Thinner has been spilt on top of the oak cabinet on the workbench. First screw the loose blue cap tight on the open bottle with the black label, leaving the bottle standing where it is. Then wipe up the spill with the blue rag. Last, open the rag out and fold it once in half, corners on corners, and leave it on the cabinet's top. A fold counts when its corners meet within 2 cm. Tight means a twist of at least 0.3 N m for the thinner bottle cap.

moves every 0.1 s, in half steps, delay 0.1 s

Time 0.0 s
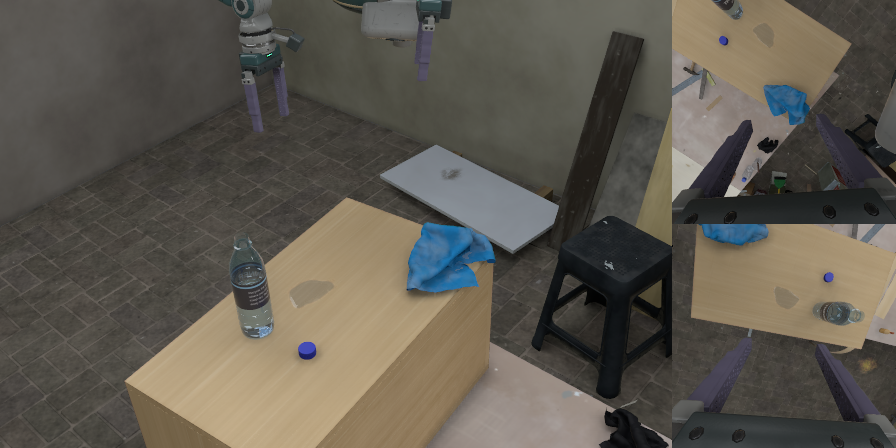C536 R452697605505599484450488414080e410624651 L526677610486599491502509600080e585631635

hold
R500504500 L500504500
R500512500e500512500 L500512500e500512500
R500524500e500526500 L500524500e500524500
R500536500e500538500 L500536500e500536500
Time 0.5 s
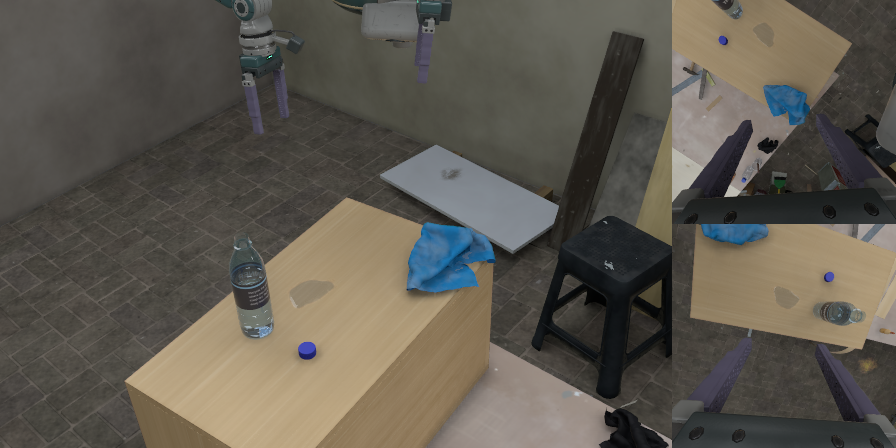C536 R452699605505599484450488414080e410625651 L526679610486599491502509600080e585632635

R500544500e499540498 L500544500e500542500
R500546500e501540497 L500546500e500544500
R500548500e501542497 L500548500e500546500
R500546500e500544500 L500546500e500544500
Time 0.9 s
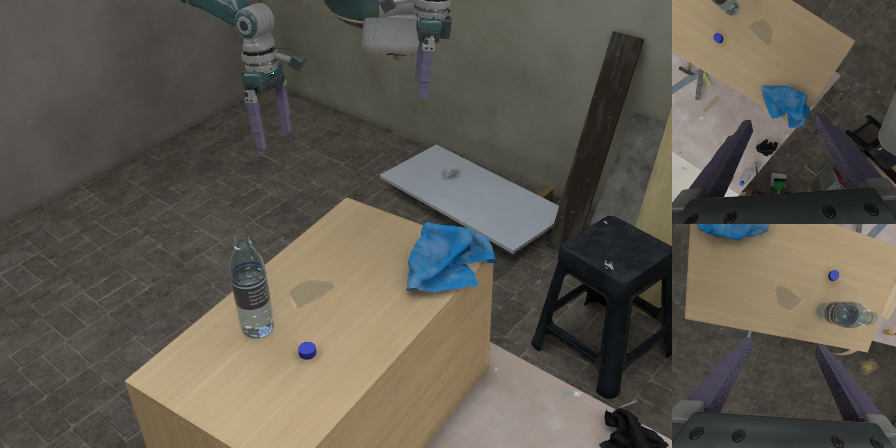C536 R452708605505599484450488414080e410633650 L526688610486599491502509600080e585640635

R500544500e500544500 L500544500e500544500
R500544500e500544500 L500544500e500544500
R500544500e500544500 L500544500e500544500
R500544500e500544500 L500544500e500544500
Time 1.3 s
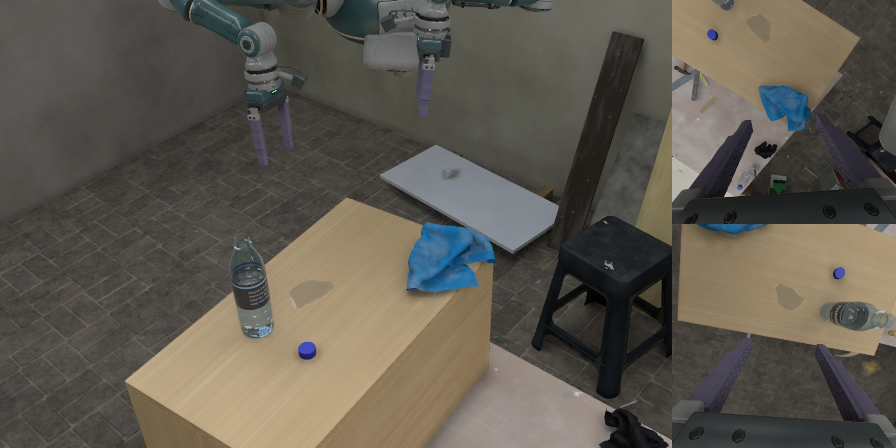C536 R452717605505599484450488414080e410642650 L526698610486599491502509600080e585650635

R500542500e500544500 L500542500e500542500
R500542500e500542500 L500542500e500542500
R500542500e500542500 L500542500e500542500
R500542500e500542500 L500542500e500542500
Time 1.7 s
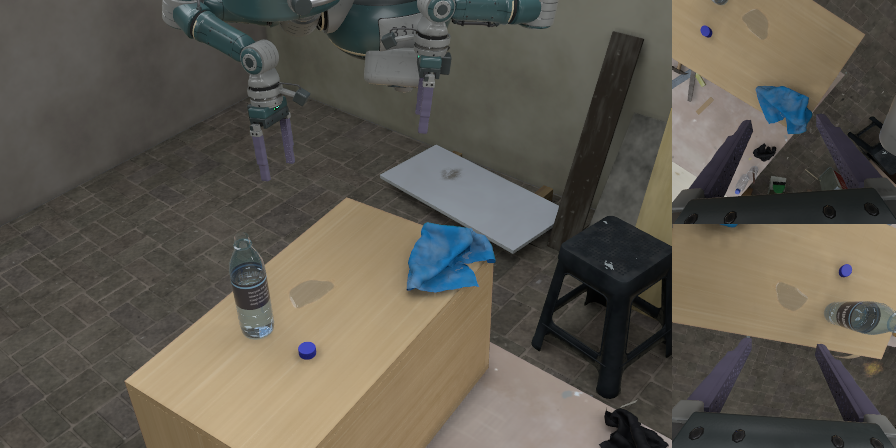C536 R452726605505599484450488414080e410651650 L526707610486599491502509600080e585659635

R500540500e501542502 L500540500e500540500
R500544500e500544500 L500544500e500544500
R500544500e500544500 L500544500e500544500
R500542500e500544500 L500542500e500544500
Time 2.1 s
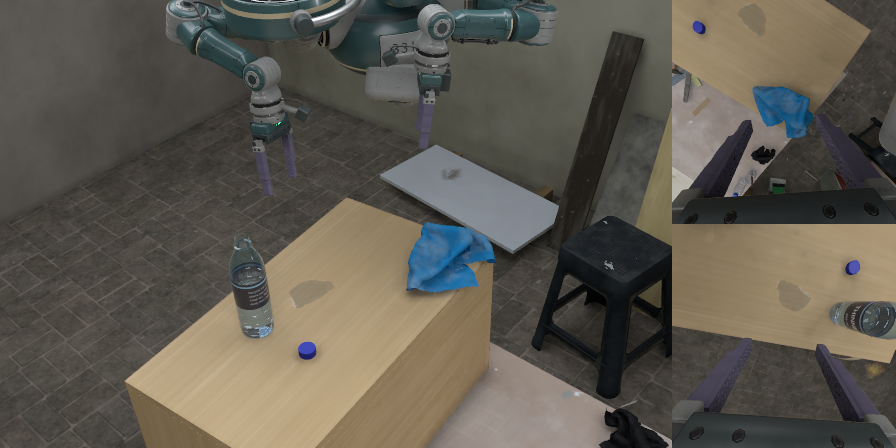C536 R452735605505599484450488414080e410660650 L526716610486599491502509600080e585668635

R500536500e499542503 L500536500e500540500
R500526500e499536504 L500524500e498532501
L500512500
hold
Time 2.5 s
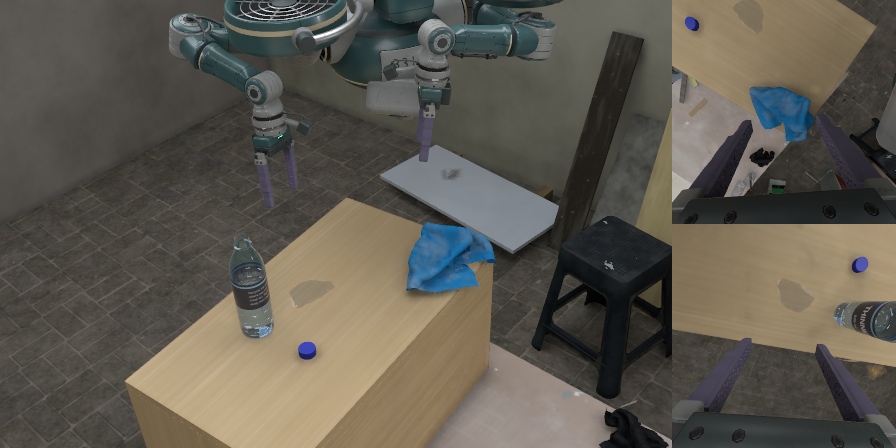C536 R452742605505599484450488414080e410668651 L526722610486599491502509600080e585676635

hold
hold
R500502500
hold
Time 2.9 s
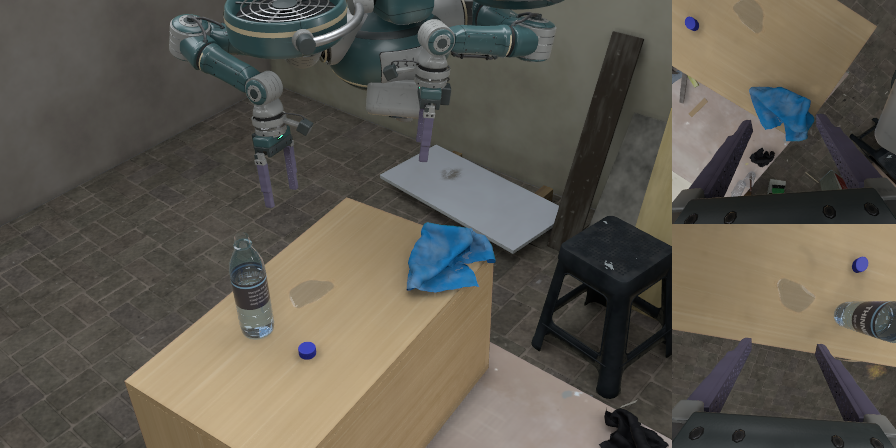C536 R452742605505599484450488414080e410669651 L526722610486599491502509600080e585676635

R503504497498502501474
R508510485496510499500
R515518468489520497500
R526532443480536496500
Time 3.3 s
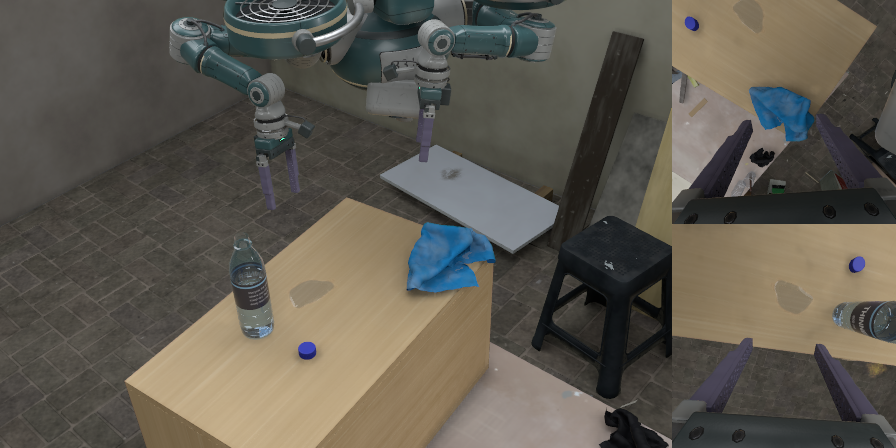C536 R453743603504598481446486417073e410670649 L526722610486599491502509600080e585676635

R536544423471548495500
R539550412467554494500
R537550411466556492500
R532552410466556492500
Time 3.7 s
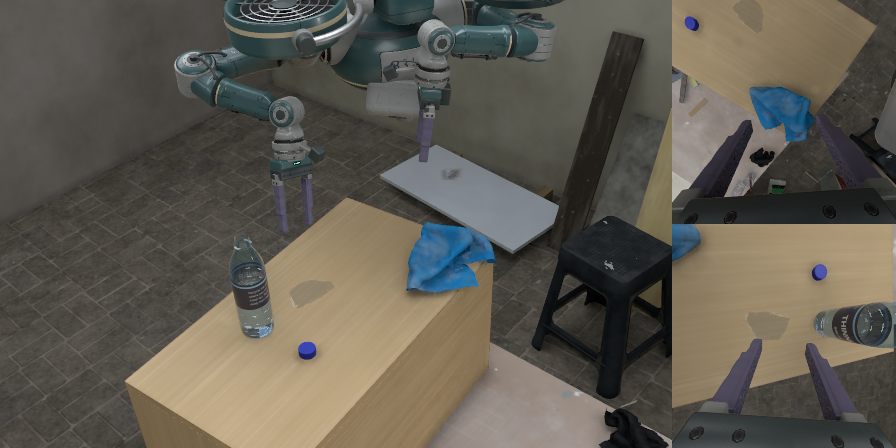C536 R460752587498593462422475443054e412684638 L526722610486599491502509600080e585676635

R524552410465556490500
R518552410462550485500
R511550417462542481500
R505536442472528486500
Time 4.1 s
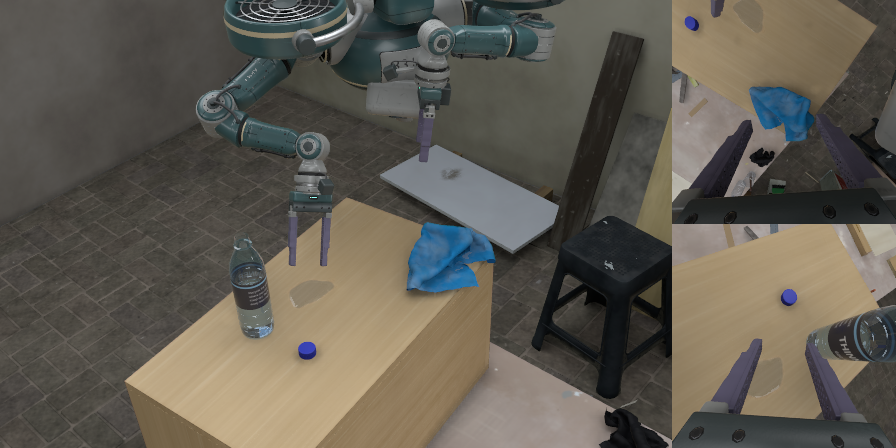C536 R465763569488581443405474482054e422702628 L526722610487599491502509600080e585676635

R500520468482516491500e515516493
R508514479489510493500e512488477
R504512480490508495500e511462463
R502512480492510494500e517450455
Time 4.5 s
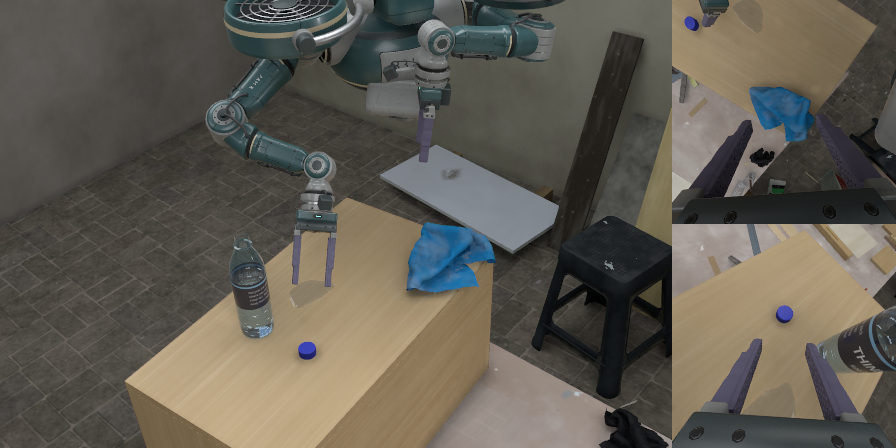C536 R466767561487575435402480497054e426707625 L526722610486599491502509600080e585676635

R496514482492510494500e525448452
R495514483492510494500e530450455
R495516483492510494500e537456457
R494516481492512494500e551458454
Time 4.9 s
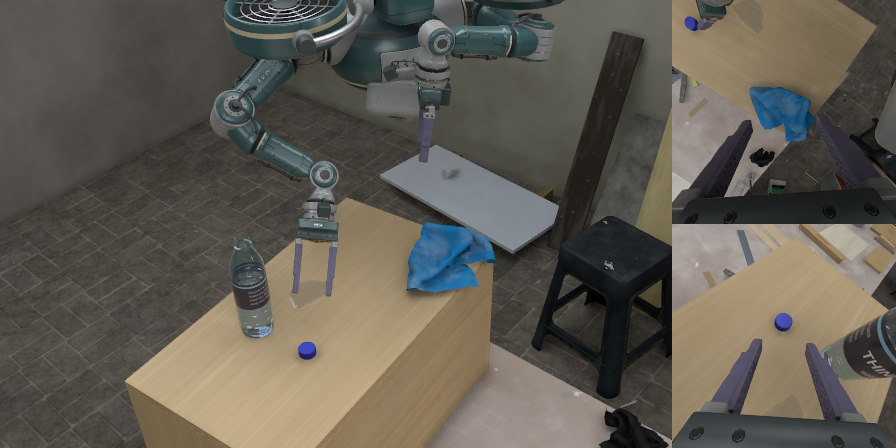C536 R466770557485571431401484505054e431697616 L526722610486599491502509600080e585676635

R492522469487516494500e572462450
R490524455480522490500e586480454
R492530448477526488500e584510467
R494528456479524488500e560532485
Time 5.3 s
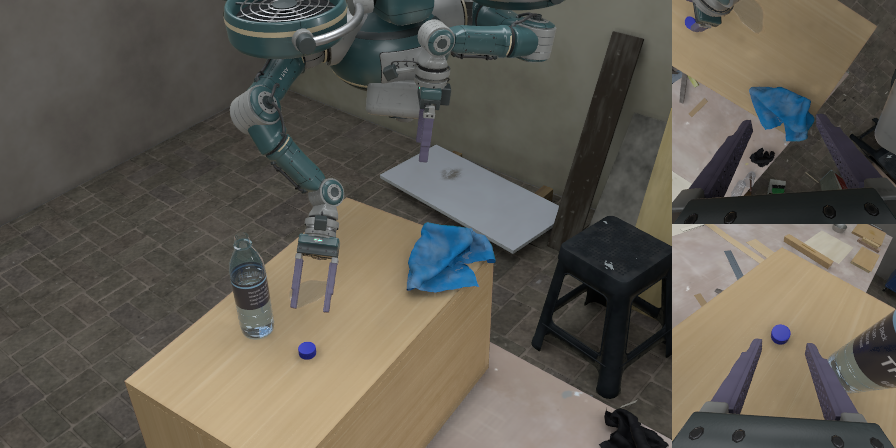C536 R464774550480564425402491518054e445690606 L526722610486599491502509600080e585676635

R497524465484520488500
R498516480489512493500
hold
R500502500
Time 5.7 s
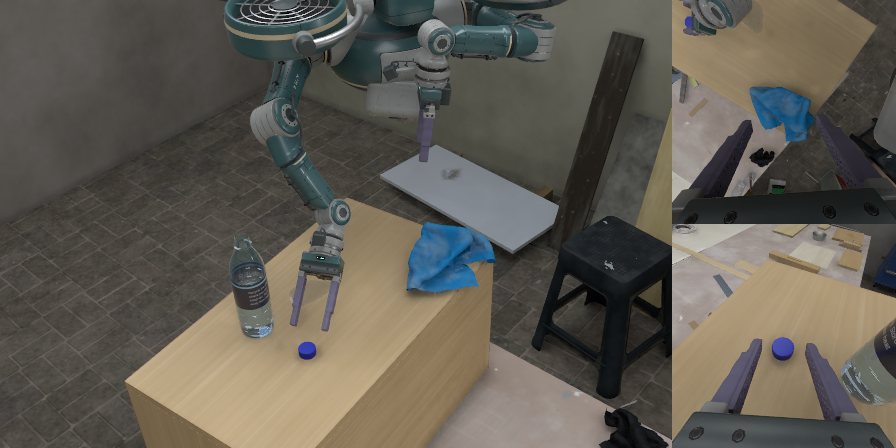C536 R464779543475557422405500530054e454696605 L526722610486599491502509600080e584676635

hold
hold
R494508487500500500494
R490518474
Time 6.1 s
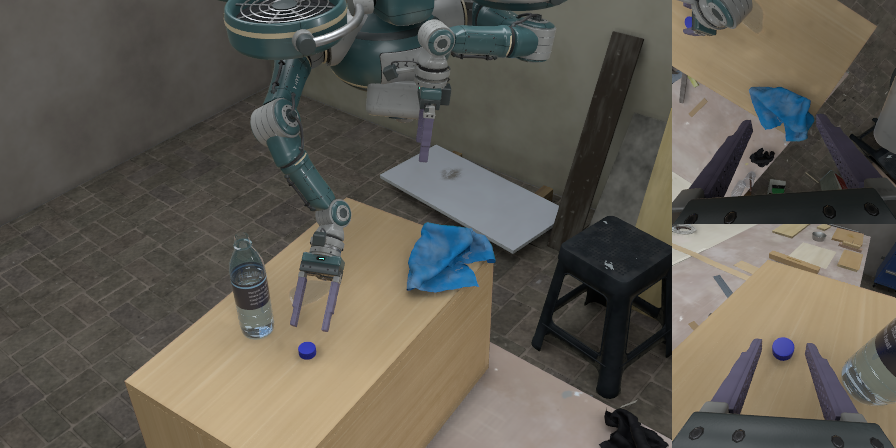C536 R464779543475557422405500530054e454697605 L526722610486599491502509600080e585676635

R490532468
R491542471
R493542483
R498534494
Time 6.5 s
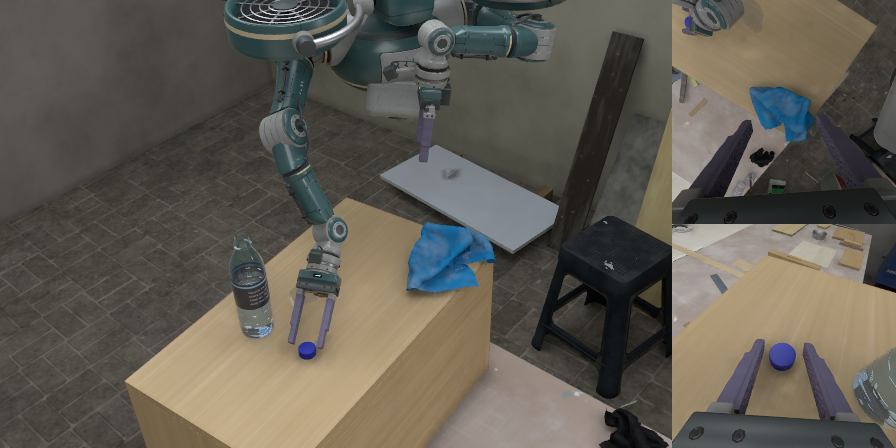C536 R462786537475557422405500530048e457703606 L526722610486599491502509600080e585676635

R500520500
hold
hold
hold
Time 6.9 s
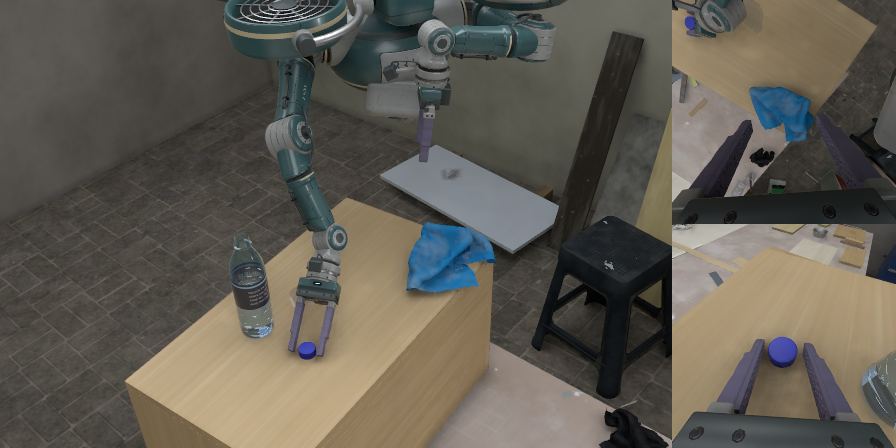C536 R461789537475557422405500530048e460708608 L526722610486599491502509600080e585676635

R500500500500502500460
R502500499500502500460
R502500499500500500460
hold
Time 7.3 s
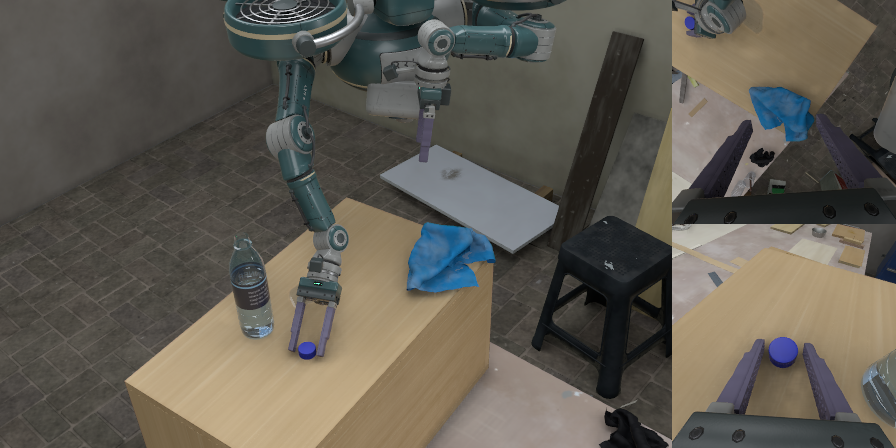C536 R462789537475557422405500531045e460708608 L526722610486599491502509600080e585676635

R498500501500500500460
hold
hold
hold
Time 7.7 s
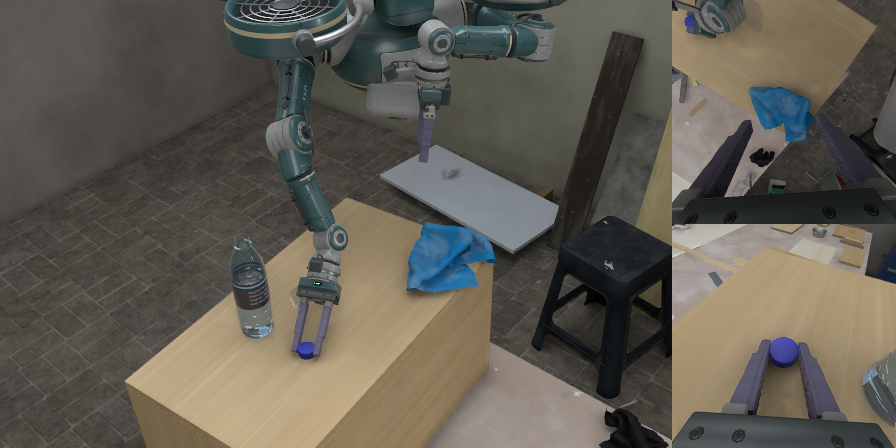C536 R461789537475557422405500531033e460708608 L526722610486599491502509600080e585676635

hold
hold
hold
hold
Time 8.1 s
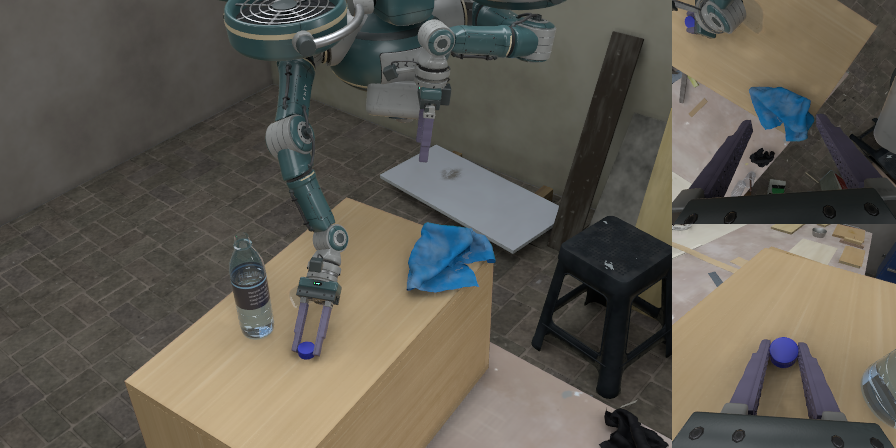C536 R461789537475557422405500531033e460708608 L526722610486599491502509600080e585676635

R500484500
R500466500
R499438498
R497416499e443440493
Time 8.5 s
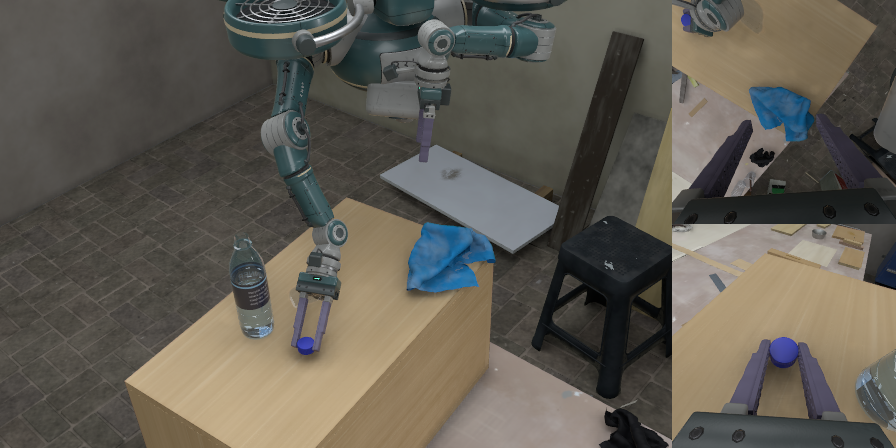C536 R461785537475557422405500531033e458705607 L526722610486599491502509600080e585676635

R497400499e430438504
R497394499e435440508
R496394501e438446516
R491394505500498500500
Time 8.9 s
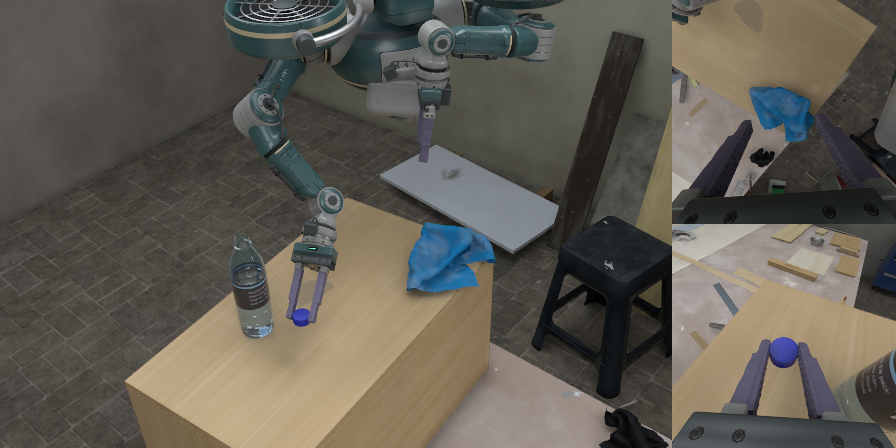C536 R461764537475557422405500531033e446692606 L526722610486599491502509600080e585676635

R484394509500494500500
R479396513500486500500
R470402518500478500500
R464412524500470500500e405490589
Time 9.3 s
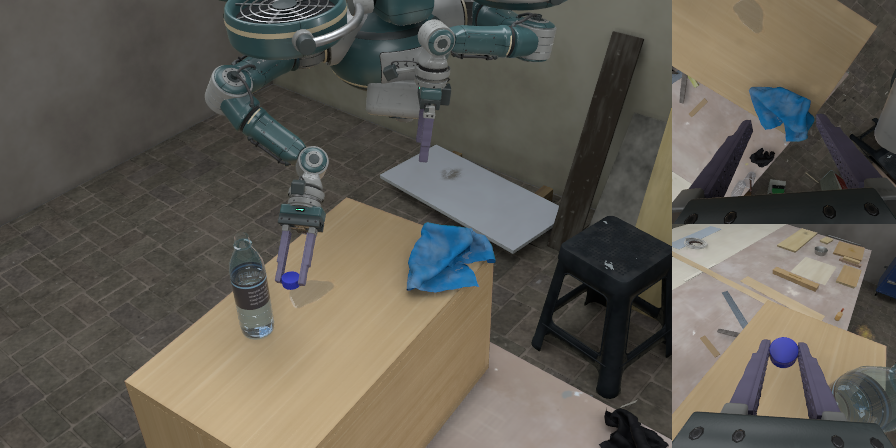C536 R458743539481558421403500524033e432682613 L526722610486599491502509600080e585676635

R454424534500466500500e409512609
R447436538500466500500
R449454537498474501500
R454472534498484501500
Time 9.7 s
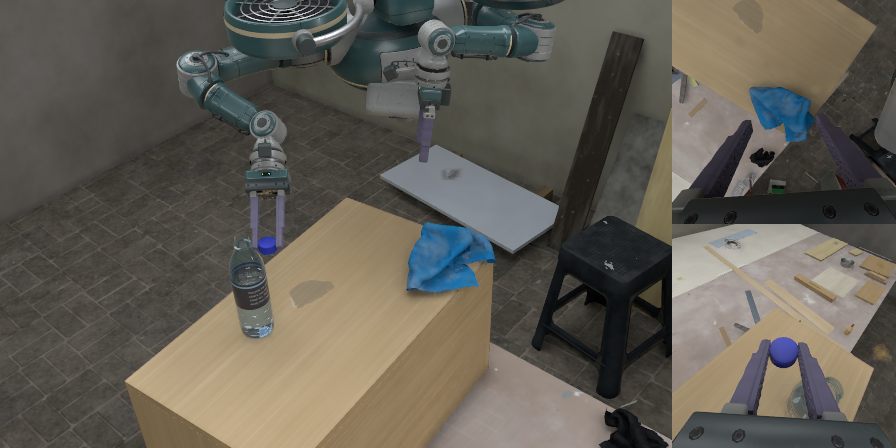C536 R448727546499558419400501501033e414682634 L526722610486599491502509600080e585676635

R455486531
R455494529
R460502527501498502500
R467504521
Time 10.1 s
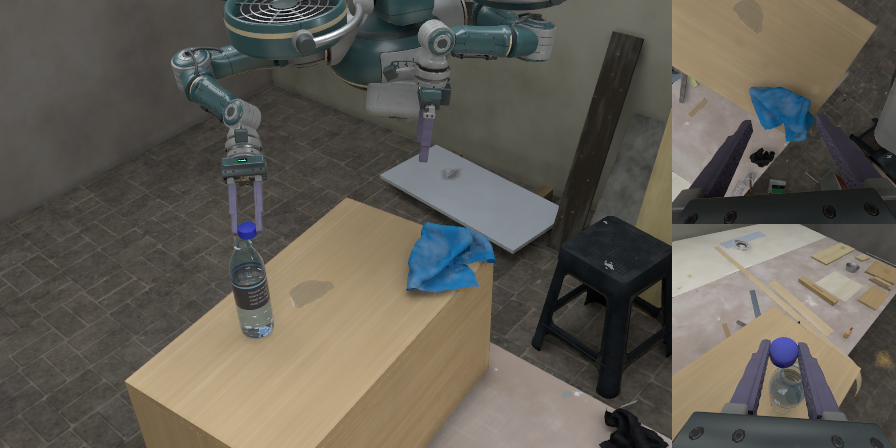C536 R439725553503557418400500496033e409686648 L526722610486599491502509600080e585676635

R481504512500500500500
hold
hold
hold
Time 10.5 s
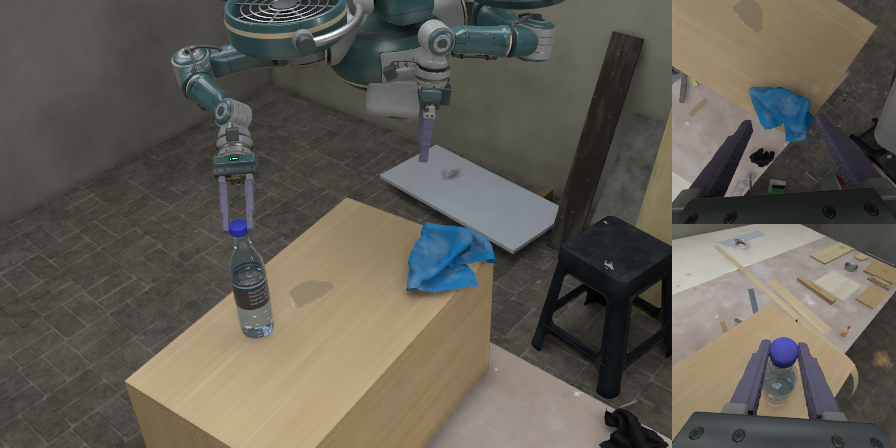C536 R436725555503557418400500496033e408687653 L526722610486599491502509600080e585676635

R500502500
R503506501
R503510503
R503512501
